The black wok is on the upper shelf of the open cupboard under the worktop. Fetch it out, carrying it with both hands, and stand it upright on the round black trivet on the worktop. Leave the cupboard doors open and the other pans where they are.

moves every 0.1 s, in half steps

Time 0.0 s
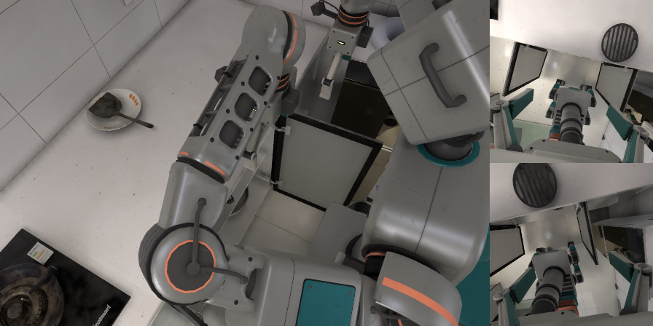C559 R554666415500600500548500588144e600625481 L506651356500600500547500588144e475609281

R500500500500500500460 L500500500500500500460
R498500499501502498460 L499508497500500493460
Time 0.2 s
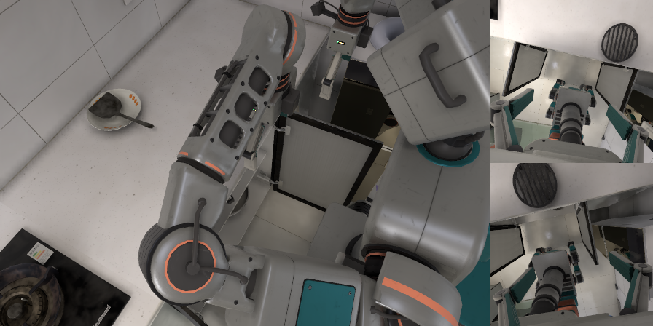C559 R554666415500600500548500588141e599625481 L506651356500600500547500588137e475609281

R497502498504504498460 L498520496500502481460
R492504497506506494460 L497538493502502463460
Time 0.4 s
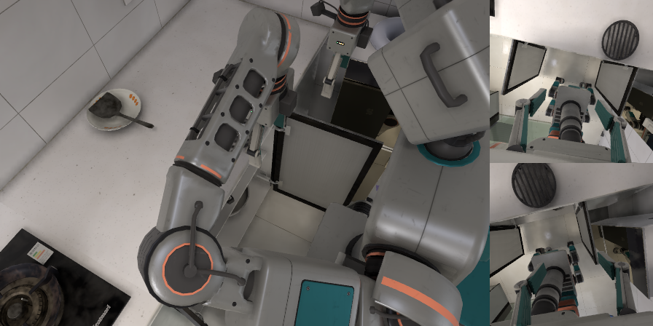C559 R554666415501600501549499587104e599625481 L506653356505600500548497588098e474611281

R489506495510510492460 L496552491503504450476
R486508496512512491460 L496564488506502438500
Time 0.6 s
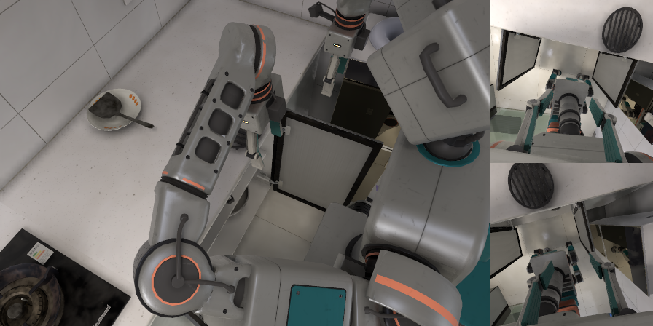C559 R553667415503600503551495586065e597624480 L506657355519598501548490587081e470617279

R485508493515514491500 L498572487508500430500
R486508492516516489500 L498576487510494424500
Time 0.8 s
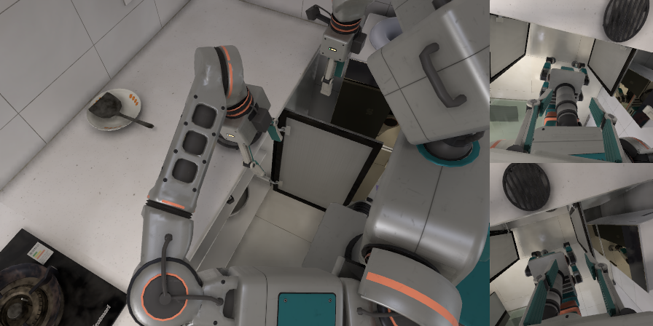C559 R552667414506600507554491584060e594622478 L506663354537593503545479587081e466628275

R485508491516518489500 L499580490511490422500
R485508491516518489500 L501580494511486422500
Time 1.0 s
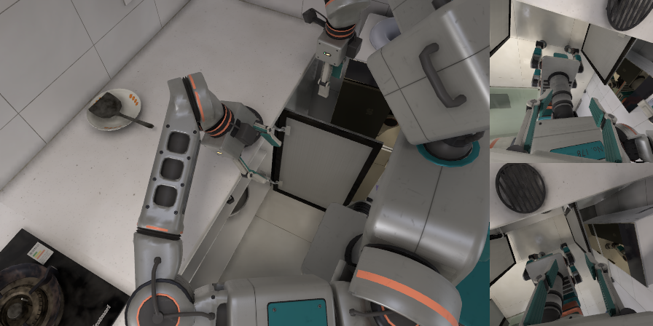C559 R550668413510599511558485580060e590620476 L506669353556583507537468587081e462641271

R485510491517518492500 L502582497512480423500
R484510488517520492500 L504582500511474425500
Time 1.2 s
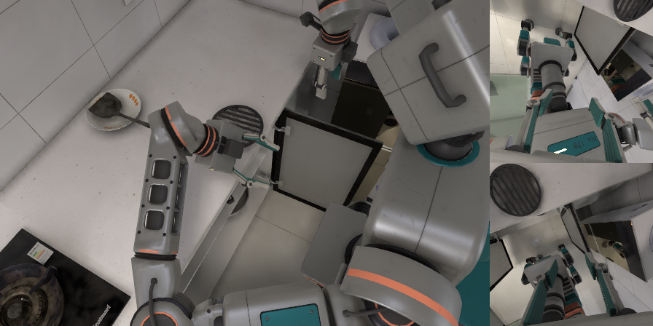C559 R549669413513598515561480577060e586618474 L506675353571569513525458587081e461654266

R483510485517520492500 L504584505510468426500
R484508483516522493500 L505584508510462431500
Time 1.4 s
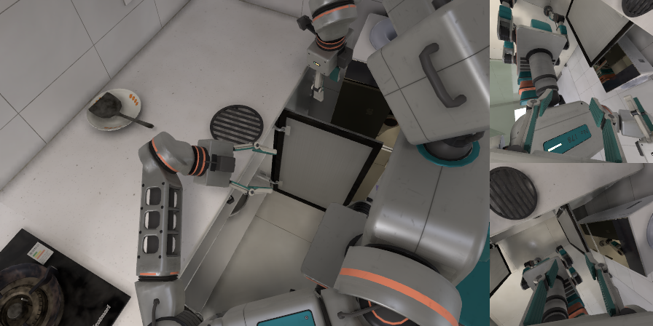C559 R548669411516597519565475572060e582617471 L507682353582553521508452587081e462666260

R485506482517522496500 L506584513508458434500
R487504480515522498500 L507584516504452437500
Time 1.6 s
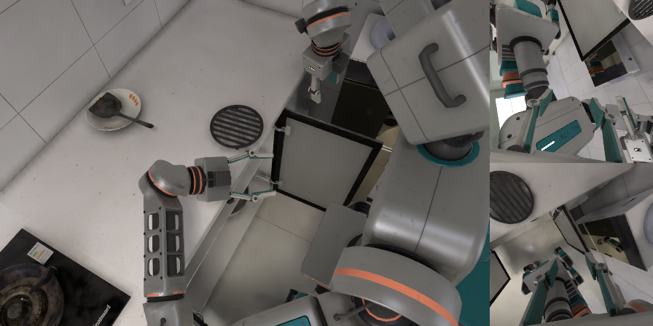C559 R547670410518596522569471567060e579615468 L507688354587538532490450586081e465677254

R486504477515522498500 L506588520502448440500
R484504476514524500500 L507592523498444442500
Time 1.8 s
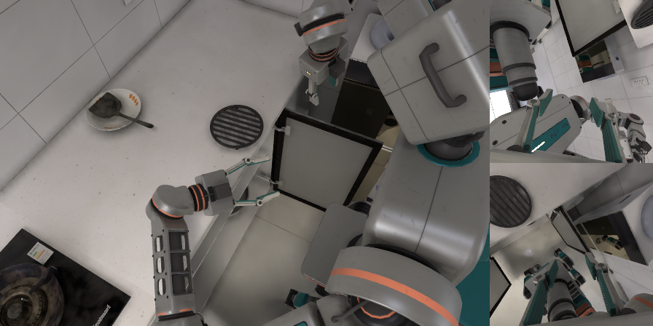C559 R546670408520595525572468561060e576614465 L508695356587523544470453583081e470687247

R485506474514526500500 L506594528493440446500
R486504473512526500500 L506598532488438450500e575576417
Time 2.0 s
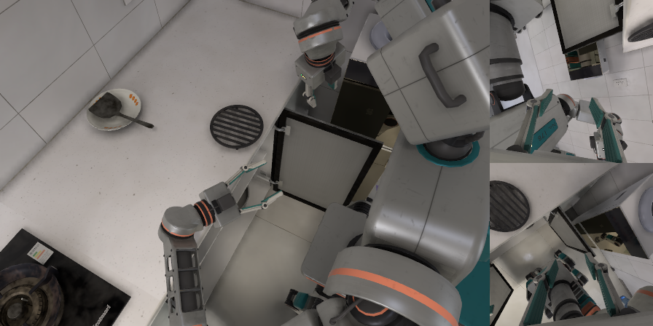C559 R544670406522594527576466555060e572613462 L508702358581512557451460578081e476695241

R487506471511528502500 L508602536482436453500
R487506468509530501500 L508606540480434457500
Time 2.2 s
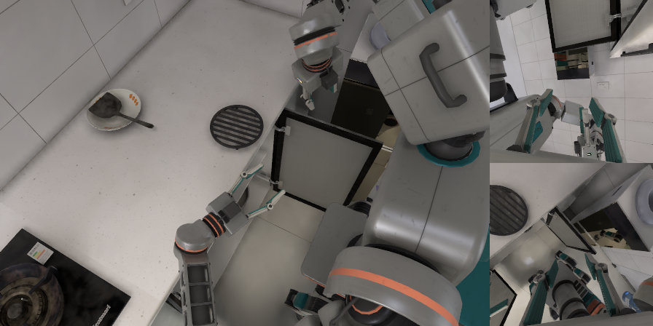C559 R543671404524593528581465548060e569613460 L509710361571505570434471569081e481700235

R485506467506530501500e468500471 L507612542475432461500
R484506464504532500500e469504474 L508620545470432465500
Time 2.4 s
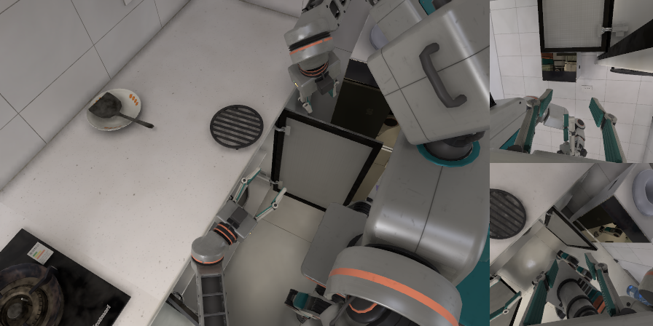C559 R542671401526593528584464540060e566614458 L509719365558503581420483558081e487705231

R484506462502534501500e470508477 L508628545465434469500e543530472
R484506457499538502500e467522482 L504636550463434472500e537534490
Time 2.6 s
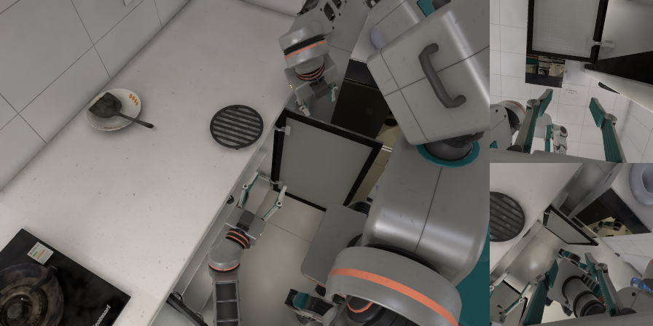C559 R541672398528592526588464532060e564614456 L510729368544506590410495544081e492709228

R483506455496542500500 L497646554460434478500
R481506451492544497500 L481652561461436487500
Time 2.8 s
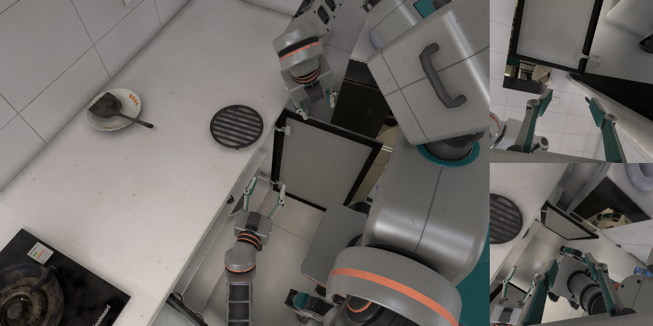C559 R540672394531593521591465522060e561616454 L510741373528514595404506528081e494711228

R480506448489546495500 L460648569463440503500
R480506448485544493500 L442644570463448522500e418476621
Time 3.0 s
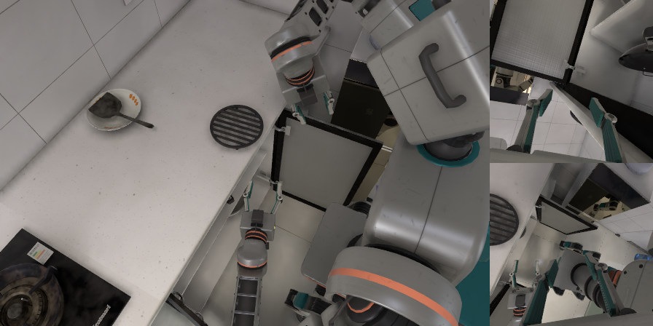C559 R538673390534593515592464512060e558619454 L507752378513523596401508511081e492713233

R481506451482544491500 L434640569460456539500e412468646
R483506455479540489500 L432634561456462553500e426472654
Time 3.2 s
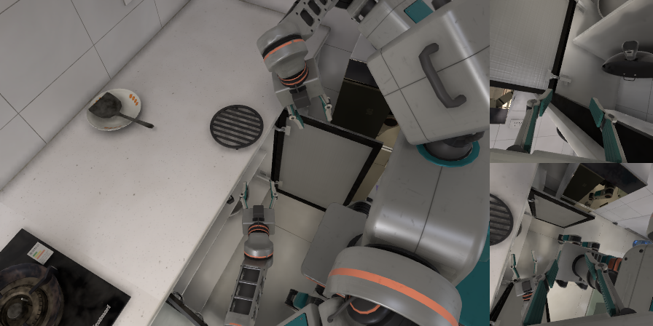C559 R537673386538592506592462503060e556624454 L502763384499533595400499499081e486711243

R484504457479536489500 L434622553452470562500e449486654
R485504463480532487500 L441606546452474567500e474500644
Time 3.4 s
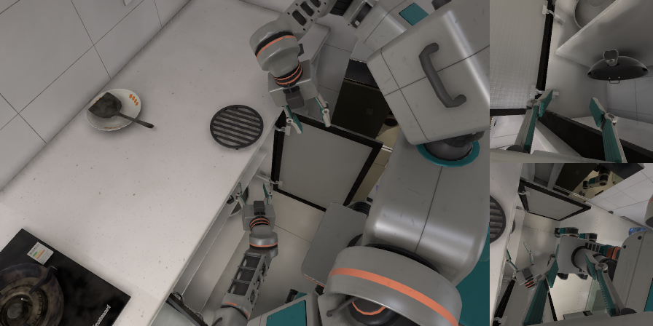C559 R536673383541591497591459496060e554630454 L497773388485543589402483492081e481710254

R488502467481528488500 L447590540455480569500
R488502469481524488500 L454578537457482570500
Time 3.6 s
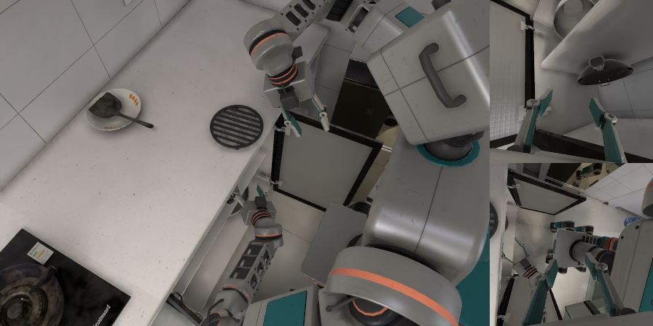C559 R535674380543589489589456491060e553634455 L492780391472549583407464490081e480711265

R489500472481522488500 L457570535459484571500
R490500475482520487500 L462562531459484571500
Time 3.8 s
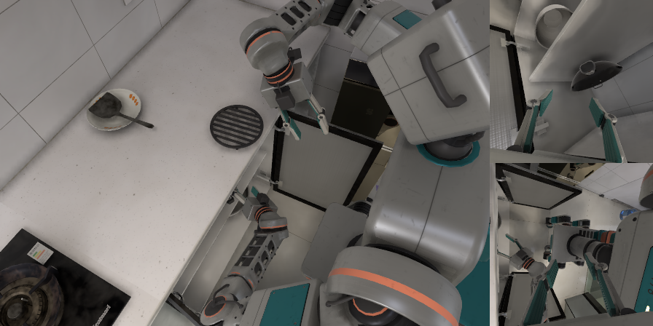C559 R534674378546587483587452488060e552638455 L489786394460551576416447491081e482714274

R490502478482520487500 L465556526460486572500
R492500479484518488500 L469546521462486566500
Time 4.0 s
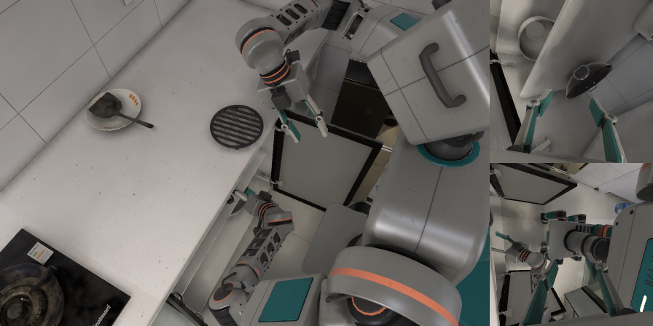C559 R533674376548585476585448486060e551642456 L486790395447550568428431495081e486718282

R493500481486516489500 L474536515465488561500
R493500484489512491500 L481526512471488550500
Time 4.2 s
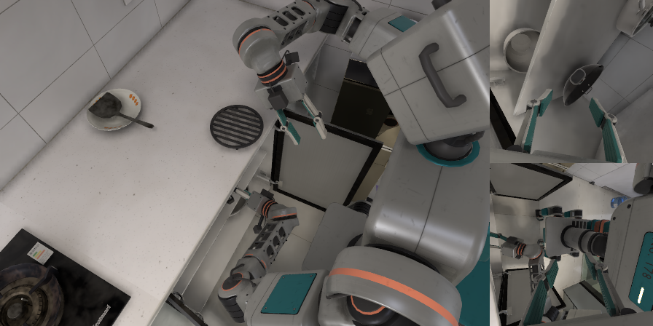C559 R533674375549582471582445484060e551646456 L484793396437547562440420500081e490721288

R494500487491508492500 L488518509476490542500
R496500491494506494500 L491510506484494530500
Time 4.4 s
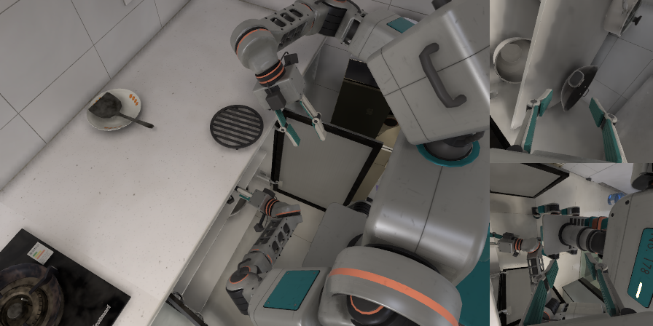C559 R532674374550580468581443484060e551648456 L483795397431544557449414504081e495724293

hold
hold
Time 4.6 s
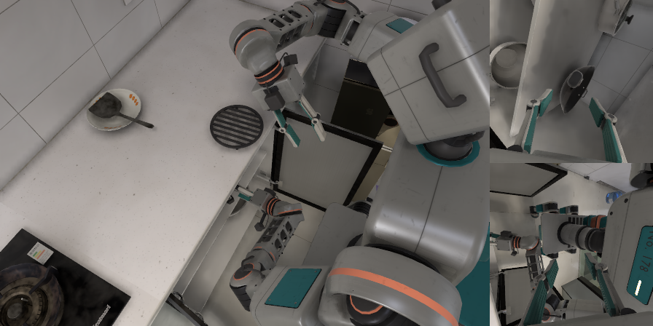C559 R532674374551580467580442484060e551649456 L482795397428542556453412506081e497725295

hold
hold
hold
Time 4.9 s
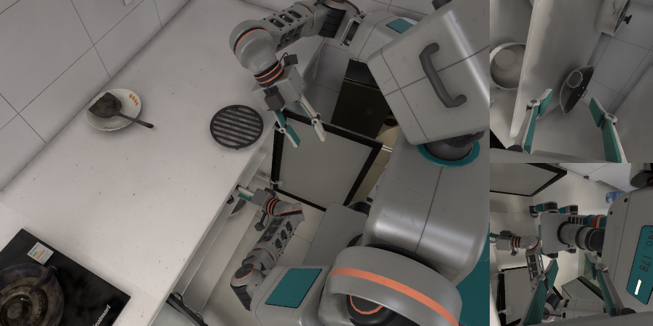C559 R532674373551580467580442483060e551649456 L482795397428542556453412506081e498725295

Le506506494
Re498510499 Le517520480
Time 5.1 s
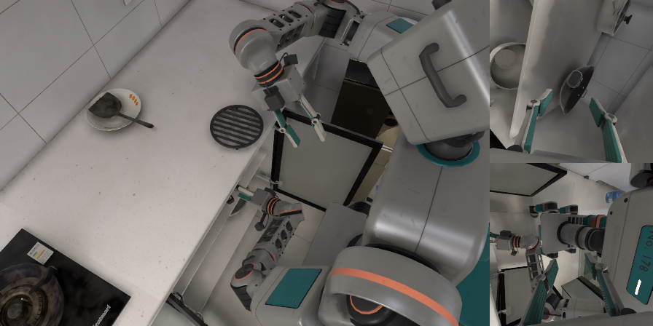C559 R532674373551580467580442483060e551649456 L482795397428542556453412506081e498725295

Le529532468
Le539540460
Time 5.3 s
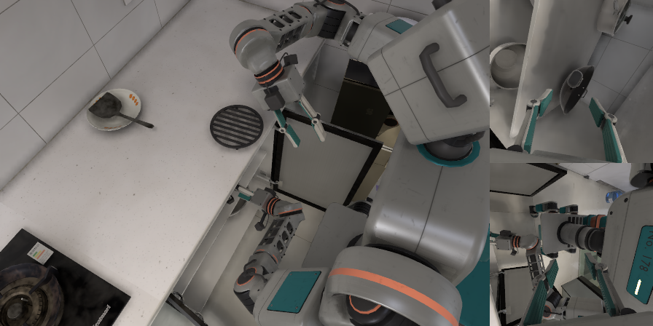C559 R532674373551580467580442484060e550650456 L482795397428542555453412506081e500727293

Le544540459
Le548540461
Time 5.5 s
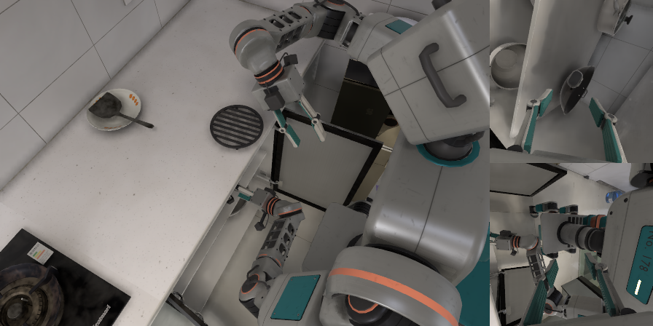C559 R532674373551580467580442483060e550650456 L482795397428542555453412506081e503731290

R497502498498502499500 L496502500499500506500
R494504494496504500500 L492506502497502512500
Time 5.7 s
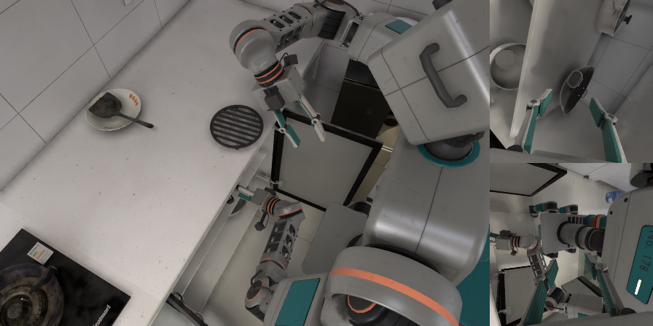C559 R532674373551579466580442483060e550650456 L482795397428542555454412506081e506733288

R490506489494508499500 L485508505494502522500
R486506484492510497500 L481508507491504530500
